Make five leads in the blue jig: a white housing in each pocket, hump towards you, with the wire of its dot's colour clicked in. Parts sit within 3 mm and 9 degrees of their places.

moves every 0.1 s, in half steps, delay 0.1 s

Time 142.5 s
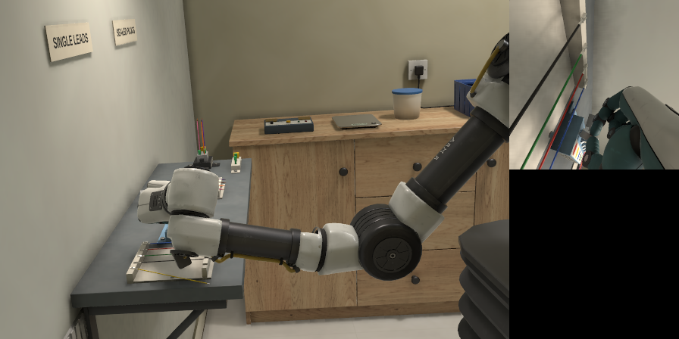C516 R459593500520551584403498525000t517536608i520550605m507545563r490543556l478542551e548587450

R499500498503500497500
hold
Rt501507496i499500502
hold
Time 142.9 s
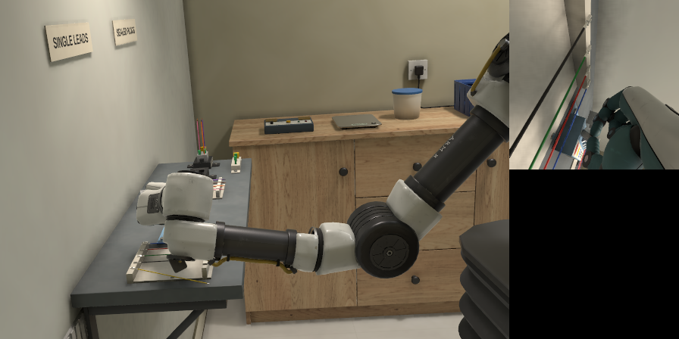C516 R459593500522549584403500526000t517535607i520550605m507545563r490543556l478542551e547587450

hold
R502496499i499502503
R502494499t501506496m500499501r500499501l501499501
R502492499m500499502r500499502
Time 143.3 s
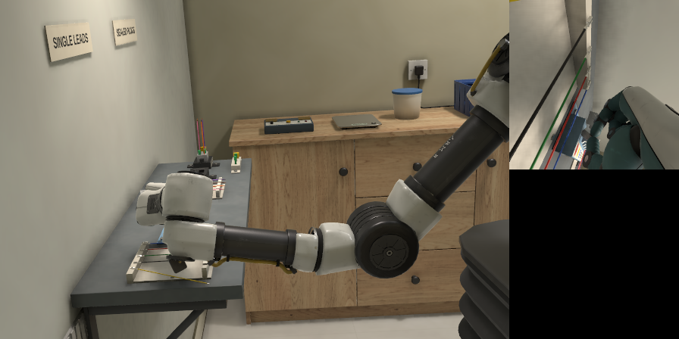C516 R459593500522549584403500525000t517536608i520550605m507545563r490543556l478542551e547587450

R504490499t501505496m500499503r500499502l501499502
R504490499m500500503r500499502
R504492499t501504498l500499502
R501494497t501502499i501497498m500500502r500500502
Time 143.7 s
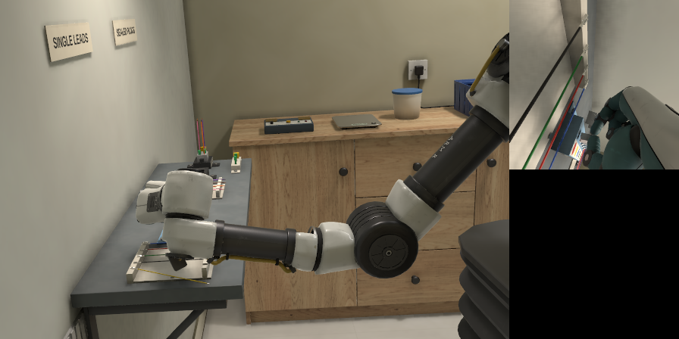C516 R459592500522549584403500525000t517537606i519554609m507544566r490542559l479541553e547587450

R501494497
Rm500500502r500500501l501500501
hold
hold
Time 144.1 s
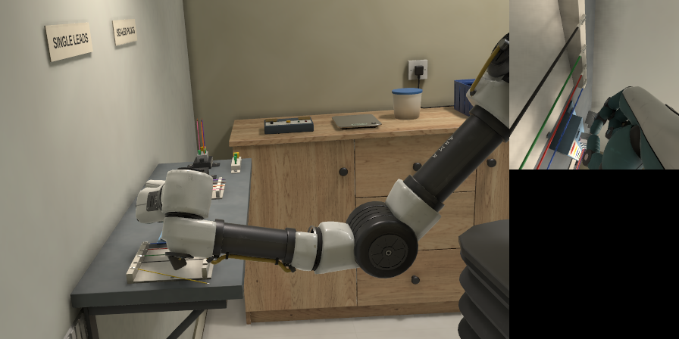C516 R459592500522549584403500525000t518537606i519554609m507544568r490542560l479540554e547587450

R504496499497488503500r500500501l500500501
R505496496494474506500t500502500
R506496498493466509500
R505496496493464511500
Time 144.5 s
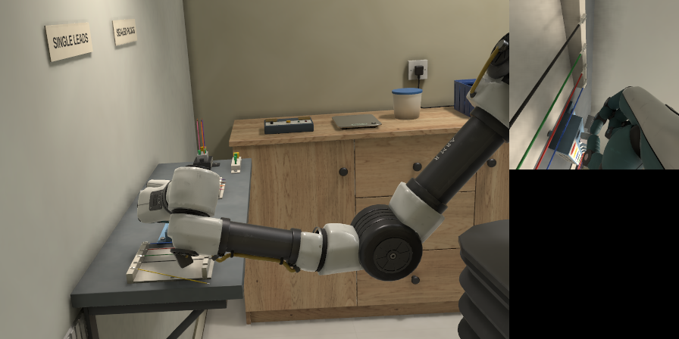C516 R459592500511552585401498515000t518537606i519554609m507544568r490541561l479540555e552591452

R505496496494468508500
R505496496496474506500
hold
R502500499499494503500
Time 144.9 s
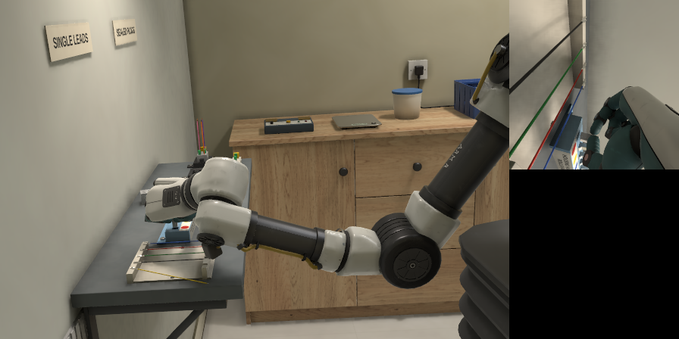C516 R458592499491555583400493495000t517537607i519554609m507544568r490542561l479540555e559595455

hold
R502502499
Ri500497497
R501502497
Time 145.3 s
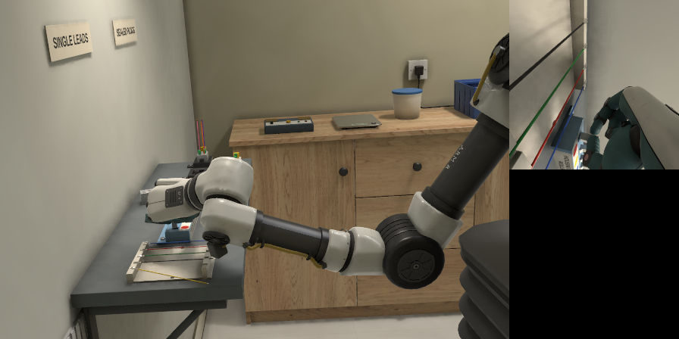C516 R458593499490555583401492493000t517537607i519554609m507544568r490542561l479540555e559596456

R501502497
hold
hold
R502498499
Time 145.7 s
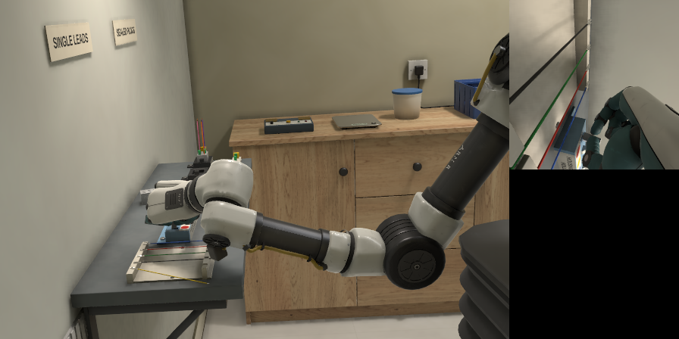C516 R458594499490555583401492493000t517536607i519553607m507544568r490542561l479540555e560596455

hold
hold
R502494499499502498500
R501492497501506496500
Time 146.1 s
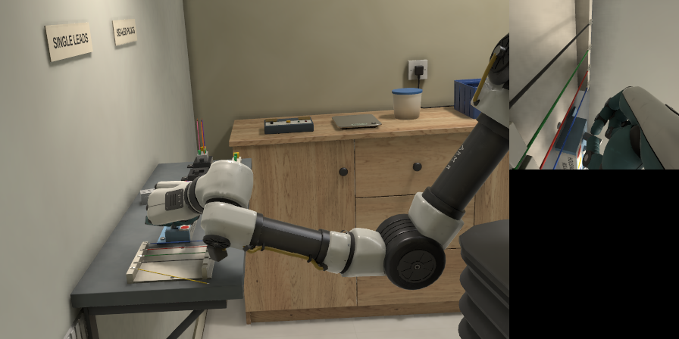C516 R458594499490555583401492494000t517536607i519553607m507544568r490542561l479540555e559596455

R499492498500516494500t501503498i500498500
R499492498499526492500
R501492497497530491500
R501494497497528491500
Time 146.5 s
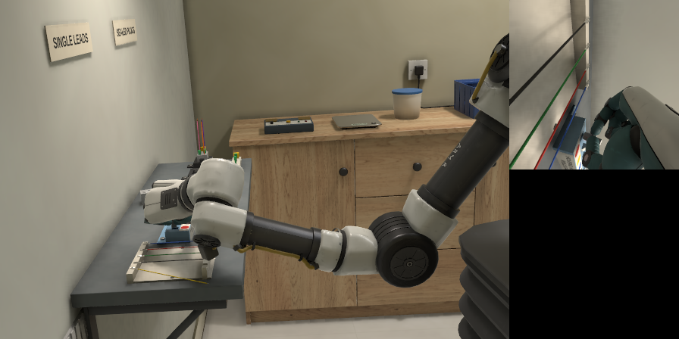C516 R458593499503556583400497506000t518536607i519553608m507544568r490542561l479540555e553591452

hold
hold
R503496497500502500500
hold
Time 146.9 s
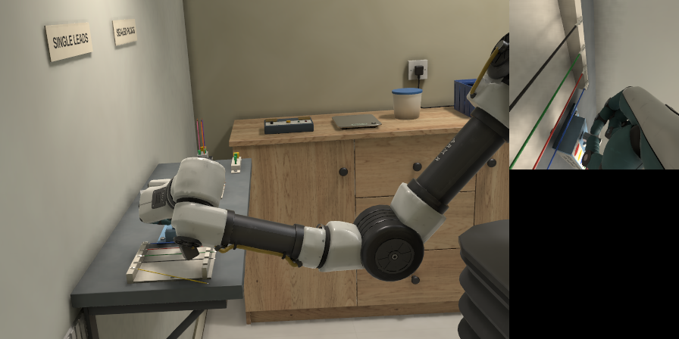C516 R459593499513557581401501516000t518536607i519553608m507544568r490542561l479540555e550589451

hold
R502496499
hold
R502498499500498500500
R503500497500496500500
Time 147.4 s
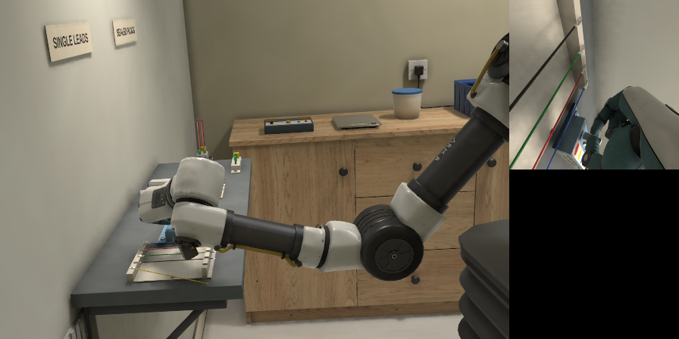C516 R459593499514557581401501516000t518536607i519553608m507544568r490542561l479540555e550589451

R503502497501492497500
R501502497502492495500
R502502499502494495500
R502502499501496496500
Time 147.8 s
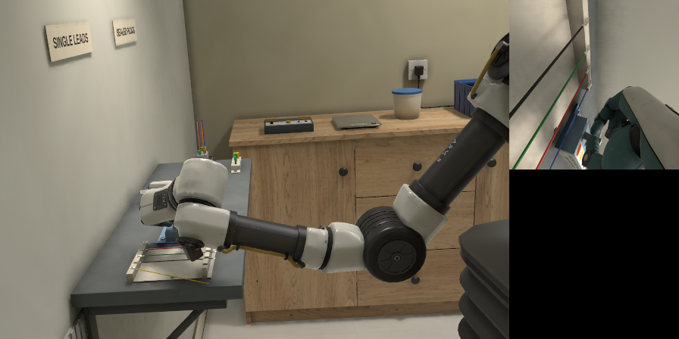C516 R459594499512556582401503512000t518536607i519553608m507544568r490542561l479540555e551590452

R501500497499496496500
R501500497
R502498499499500498500
hold
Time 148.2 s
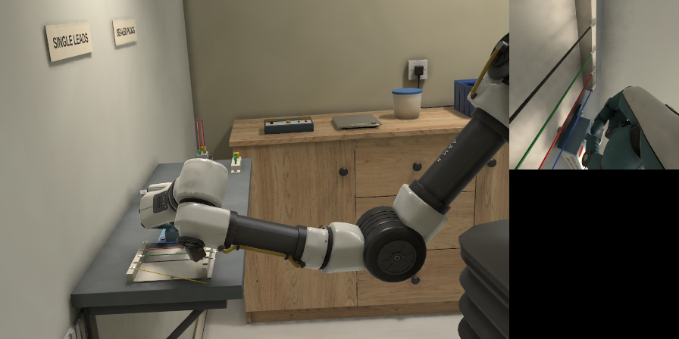C516 R459595499511556582401505510000t518536607i519553608m507544568r490542561l479540555e551590452

hold
hold
Rt500501499i500499499
Rt499500500i500499500
Rt500498500i500502500
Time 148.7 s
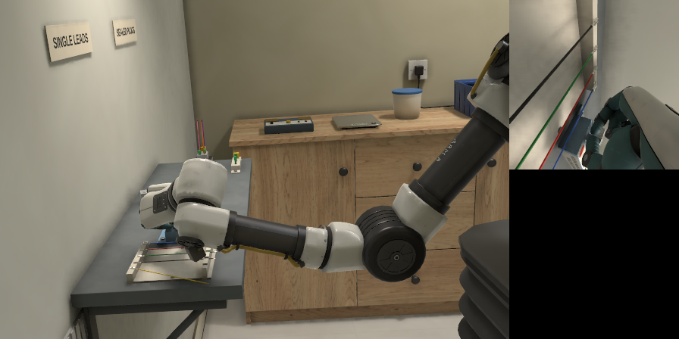C516 R459595499512556582401506510000t518536607i519553608m507544568r490542561l479540555e551590452

Rt500496500i499504500
R501496497t500497500i499506500m500500501r500500501l500500501
Rt500500499m500500502r500500502l500500502
Rt500501500l500499502
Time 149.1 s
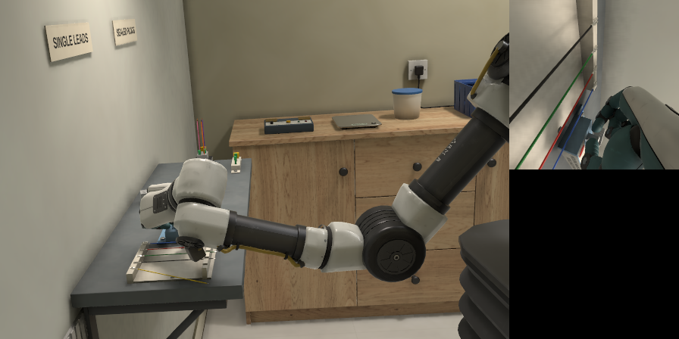C516 R459595499512556582401506510003t518533607i518559608m507544569r490541562l478540556e551590452

Rt500501500m499500502r500500502l501499503
Rm499500502l500500502
R501494497m500500502r500500502l500500502
R502492495m500500502r500499501
R501488491m500500502r500499501
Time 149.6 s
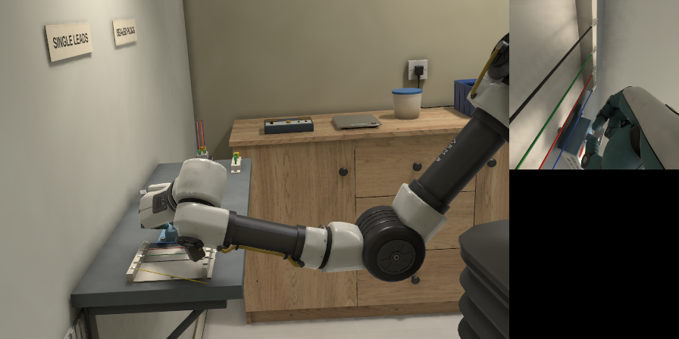C516 R458595499512556582401506510003t518534607i518560608m506544572r490541565l478539560e551590452

R502484487496506506500r500499501
R502480480487514513500
R503482478474528524500m500500501
R505484477464542536500
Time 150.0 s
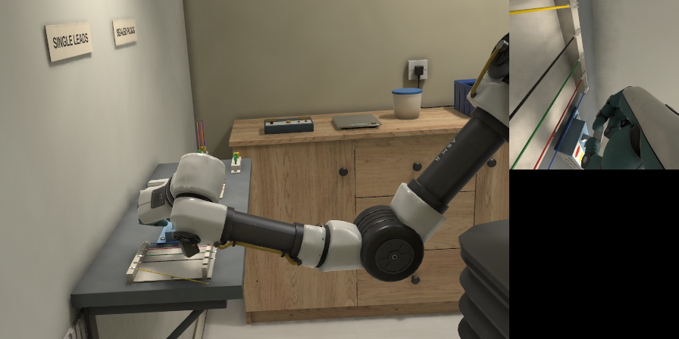C516 R459593495514564576402499519003t518534607i518560608m506544574r490540566l478539560e549588450

R508490480456554545500
R510492480451564549500
R512494481449568549500
R512494481453572548500
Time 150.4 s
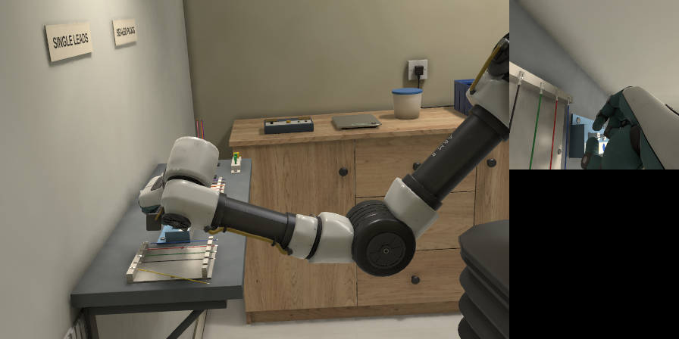C516 R460593491514589544421483560002t518534607i518560608m506544574r490540566l478539560e545585449

R514494480455576547500
R516496478458578544500
R514496478461576541500
R514498480468572536500
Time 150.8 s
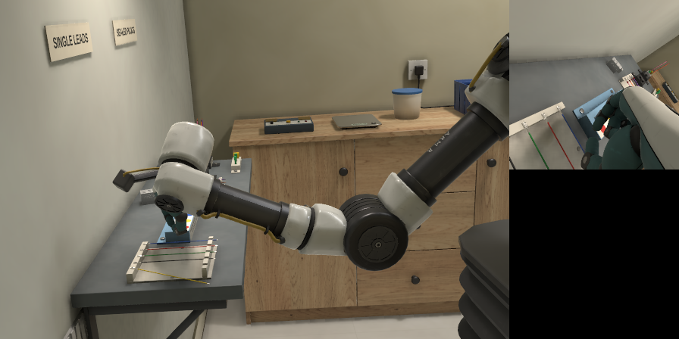C516 R462593486499599512467488594002t518534607i518560608m506544574r490540566l478539560e543583448

R513496483474560530500
R510496486483542519500
R506496492489526510500
hold
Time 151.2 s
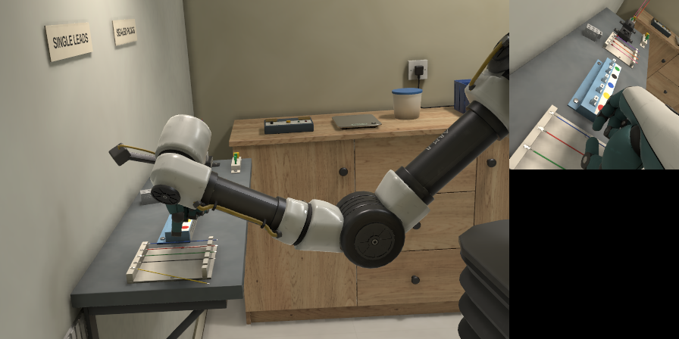C516 R463593483486599501500499600002t518534607i518560608m506544574r490540566l478539560e541581448

R501496497499504503500
hold
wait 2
R503500501
R504506505
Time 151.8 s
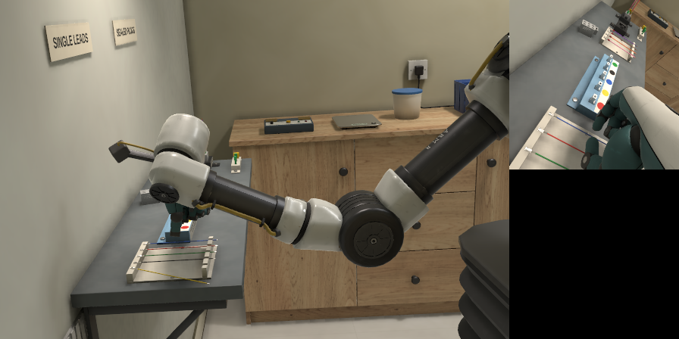C516 R463593483485599500502500600002t518534607i518560608m506544574r490540566l478539560e541581448

R503514509
R504518511
R503520509
R502518506
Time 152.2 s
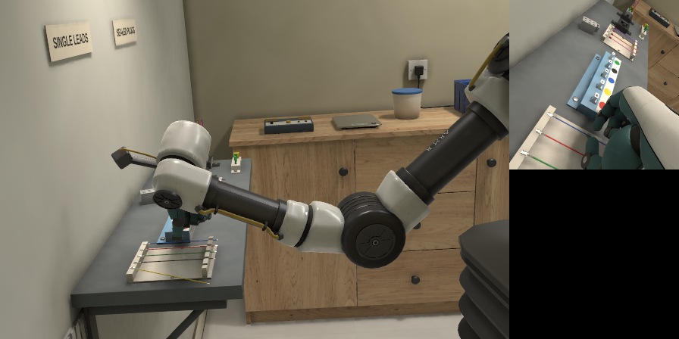C516 R463597485485599500502500600002t518534607i518560608m506544574r490540566l478539560e543583450

R503512501
R502506499
hold
hold
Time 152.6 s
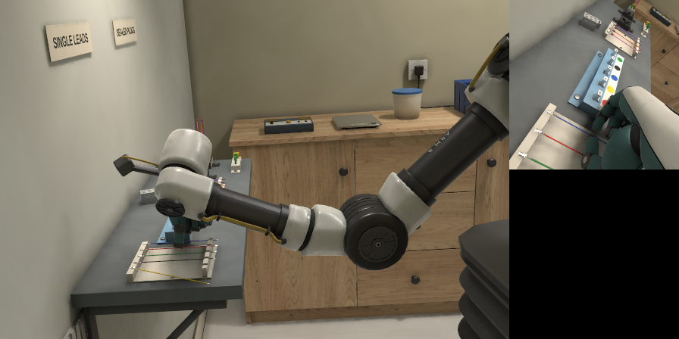C516 R463600485485599500502500600002t518534607i518560608m506544574r490540566l478539560e544583450

hold
Rt500505500i501495500
hold
Ri501495500
Ri501495500
hold
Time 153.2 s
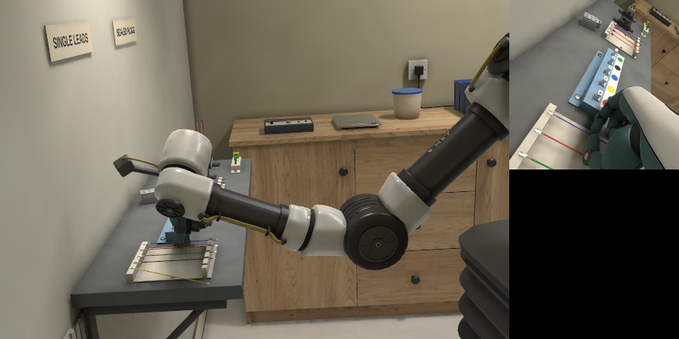C516 R463600485485599500502500600000t518539607i519554608m506544574r490540566l478539560e544583450

Rt500503500
Rt500504499i500499499
Rt500502498i500497498m500500499r500500499l501500499
Rt500502498i500495497m500500497r500500497l501500498
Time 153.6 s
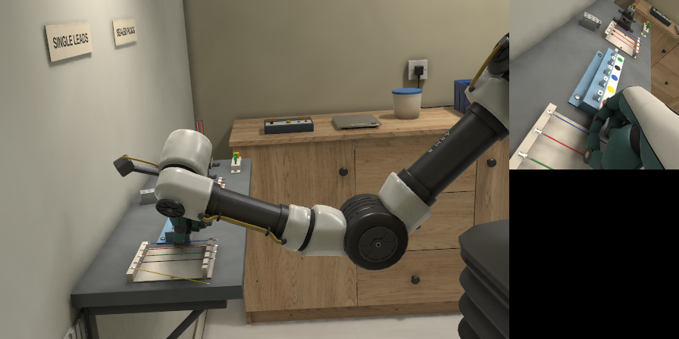C516 R463600485485599500502500600000t518541607i520552608m506544574r490540566l478539560e544583450

Rt500503498l501500497
Rm500500497r500500497
Rm500500497r500500497l500500497
R502494499m500500497r500500497
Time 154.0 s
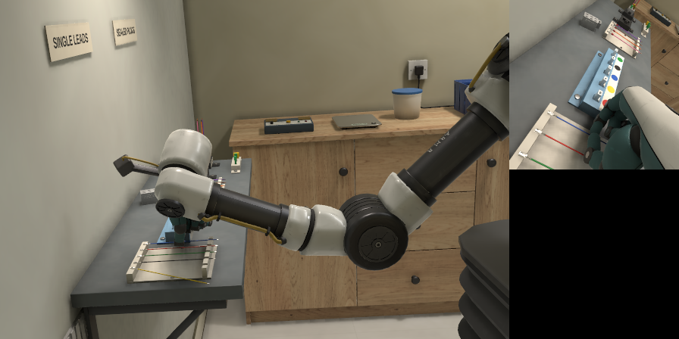C516 R463600485485599500502500600000t517540606i519551608m506544571r490540563l479539557e544583450

R502490499500498500500m500500497r500500497l500500498
R500482500499492498500m500500497l500501498
R496474501497482497500
R489470506492462494500m500500497r500501499l500501498
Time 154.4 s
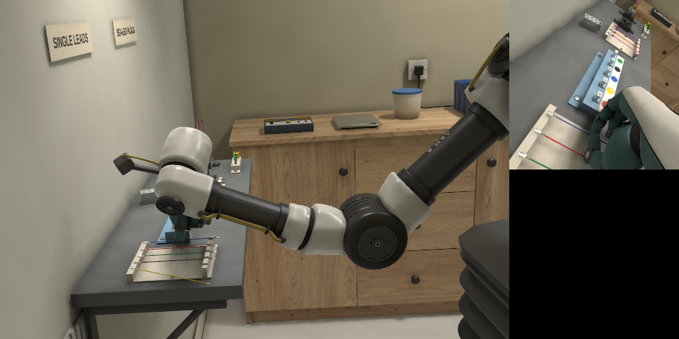C516 R463598485486599499498500600000t517540606i519551608m507544567r490540559l479540554e543583451

R483470512489440491500
R481472519490420491500
R481474524493408492500r499501499l500501499
R483478525498402494500
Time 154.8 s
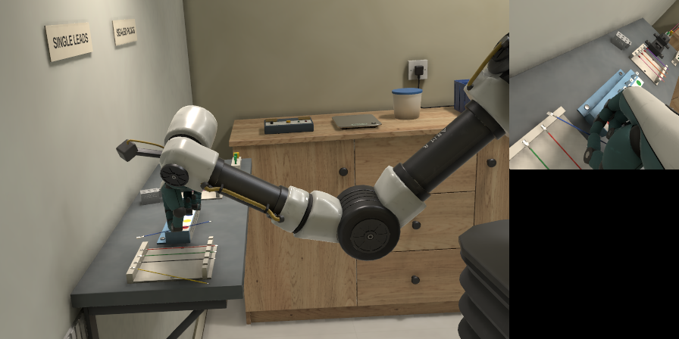C516 R460593488495599489456508590000t517540606i519551608m507544564r490541558l478541552e543582461

R487482524504400499500
R491484522508398504500
R495486521511400509500
R496484518515402514500
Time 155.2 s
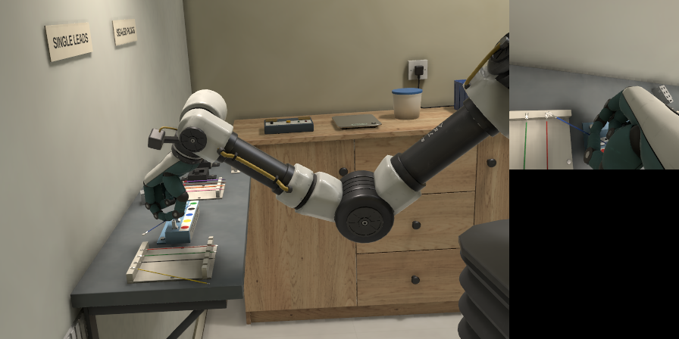C516 R457590493504600492409507542000t517540606i519551608m507544564r490542558l478541552e547580476

R500486517519404519500
R502486518521402524500
R507486519523406530500
R511486519525410536500
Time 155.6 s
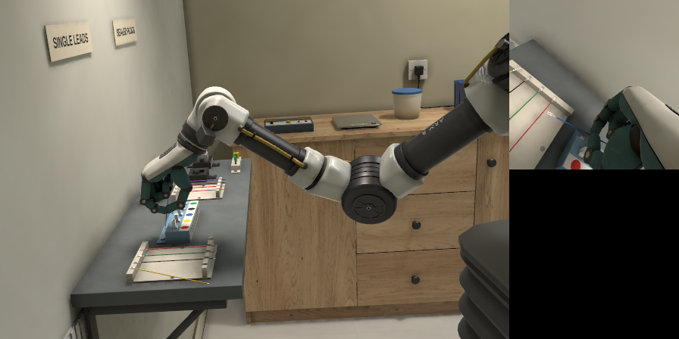C516 R456588497492600505403493477000t517540606i519551608m507544564r490542558l478541552e554577492

R514484521527412541500
R514480523526418546500
R517480524526422552500
R519478525526432557500
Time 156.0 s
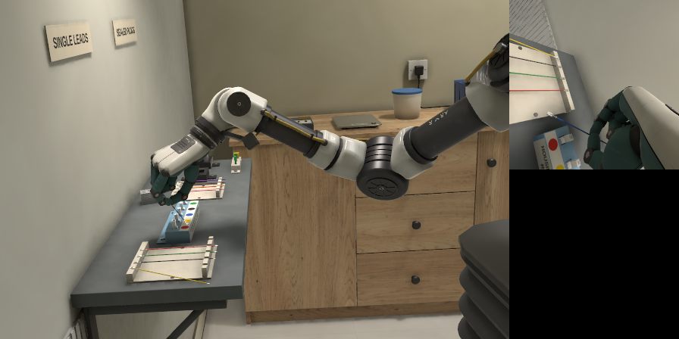C516 R457585502459591509437479425000t517540606i519551608m507544564r490542558l478541552e565571507

R521476524525440559500
R521472524525452559500
R519472525525462559500
R519472525525472559500
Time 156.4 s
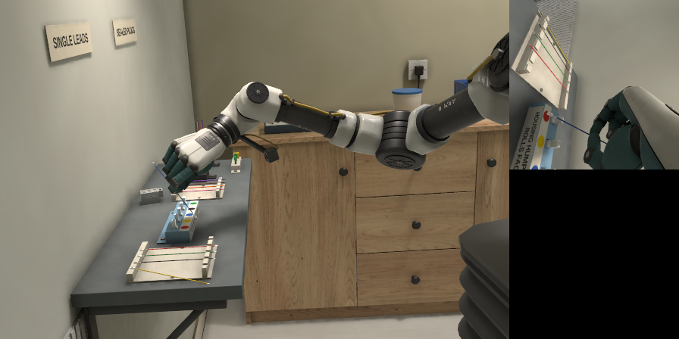C516 R459580507426567501479478405000t517540606i519551608m507544564r490542558l478541552e577561520

R519470525523478560500
R517470526523486555500
R513468525525494553500
R502476518521498543500
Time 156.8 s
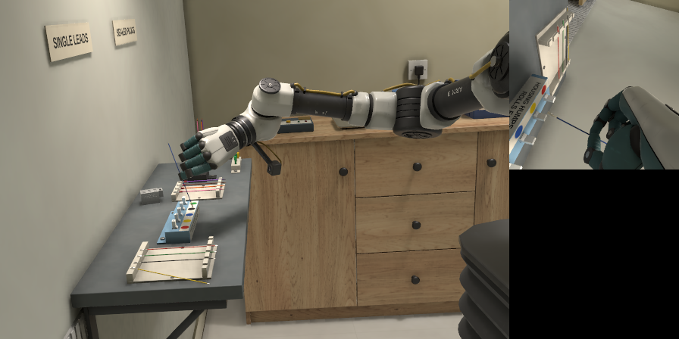C516 R462573512406534499498490400000t517540606i519551608m507544564r490542558l478541552e585549527

R490488514516502533500
R481500507508502518500
R480508503
R487508498
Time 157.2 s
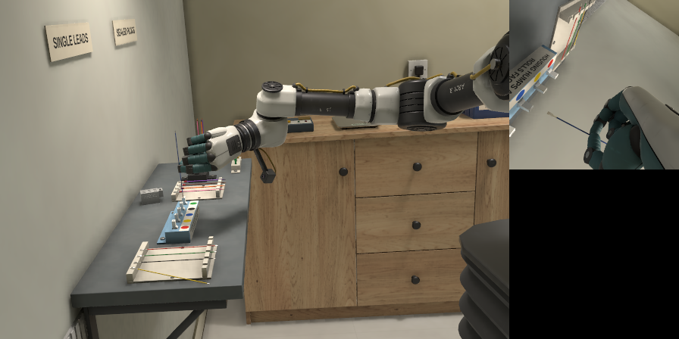C516 R459571515401515502498499400000t517540606i519551608m507544564r490542558l478541552e584553525

R495506498
R501502496
hold
R503498497
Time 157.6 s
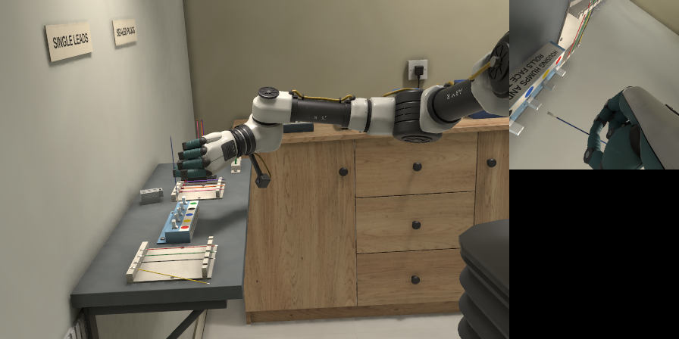C516 R458573515401515502498500400000t517540606i519551608m507544564r490542558l478541552e583555524

hold
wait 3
R503498497
R503502497
R504506499498500501500
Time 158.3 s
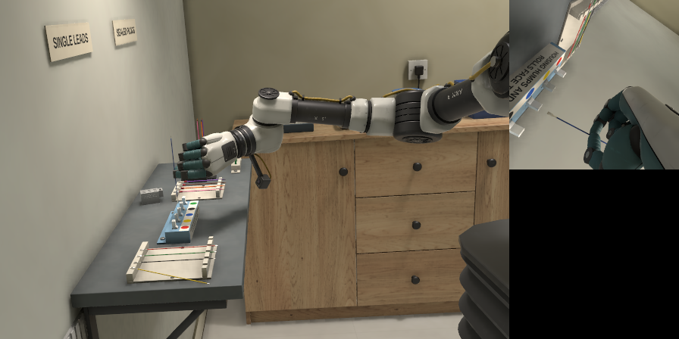C516 R458574515401515502498499400000t517540606i519551608m507544564r490542558l478541552e583556524

R502508499
R502508499
R501508497
R503508497
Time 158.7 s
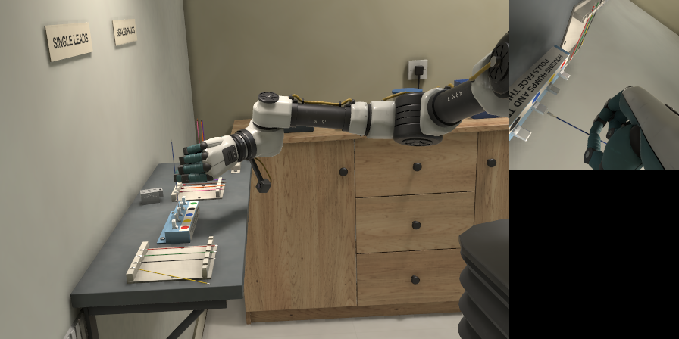C516 R458576516401515502498498400000t517540606i519551608m507544564r490542558l478541552e583557523

R503508497
R503508497
R501508497
R502508499
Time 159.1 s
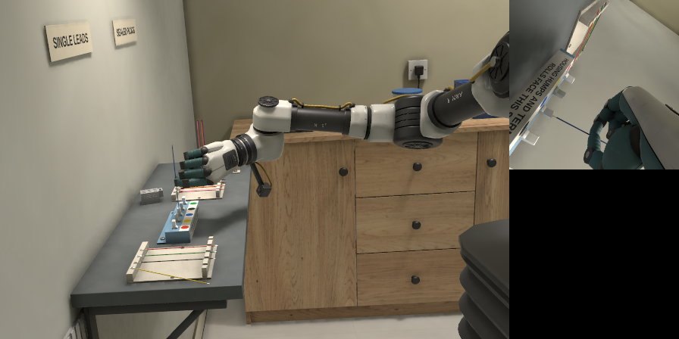C516 R458578515401515502498498400000t517540606i519551608m507544564r490542558l478541552e582559523

R502508499
R504506499
R503504497
hold
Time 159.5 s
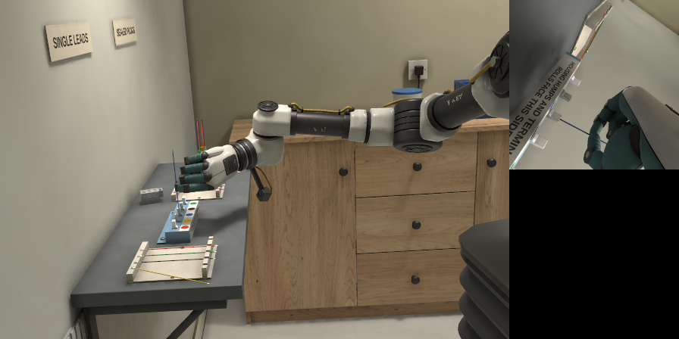C516 R458581515401515502498499400000t517540606i519551608m507544564r490542558l478541552e582560522

hold
hold
Rm500500502r500500501l501499502
Rm500500503r500500502l501499503
R502498499m500500504r500500503
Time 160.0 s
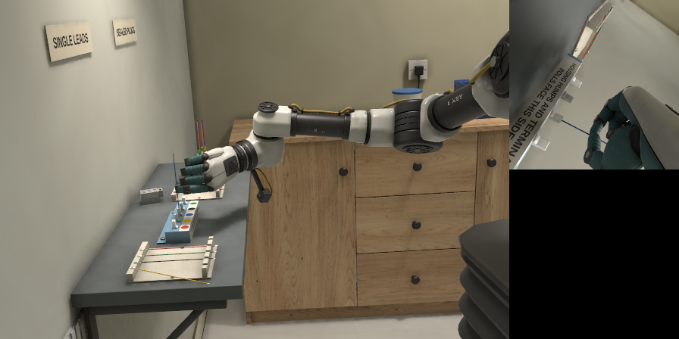C516 R458581515401515502498499400000t517540606i519551608m507544566r490541559l479541553e582560522

Rl500499502
R501502497m500500502r500499502
R501506497m500500502l500500501
R501506497
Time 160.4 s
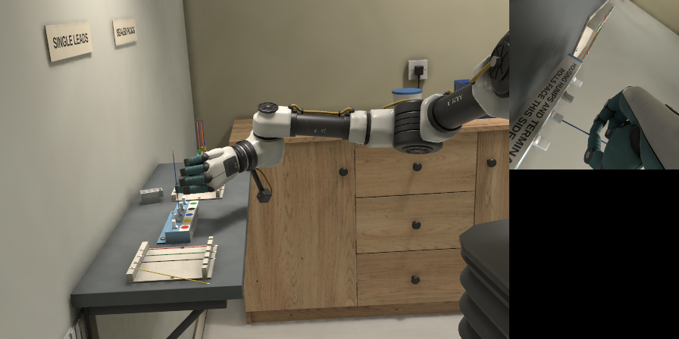C516 R458582515401515502498499400000t517540606i519551608m507544569r490541562l478540555e582560522

R502504499
R502502499
hold
R501496497
